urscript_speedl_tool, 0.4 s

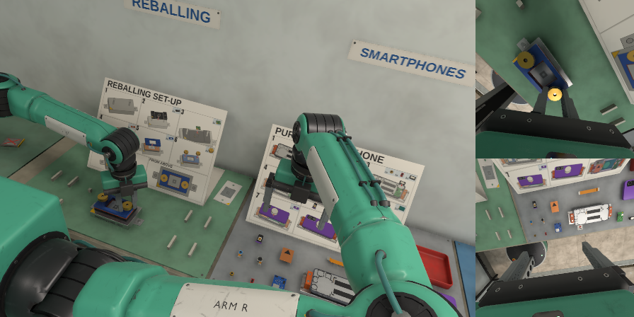R 179 537 511, 0 100 0, 95 0 -33, 110. L -230 735 686, 0 100 0, 92 0 40, 27. Base. Camera 793, 7 61 79, 99 -11 0

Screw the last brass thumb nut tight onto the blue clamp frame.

speedl(in_tool([0.000, 0.000, 0.000, 0.00, 0.00, 0.00]), a=5) # right
rq_move(0) # right
speedl(in_tool([0.001, -0.001, 0.000, -0.01, 0.00, 2.22]), a=5) # left
rq_move(218) # left
set_base([0.000, 0.000, 0.000])
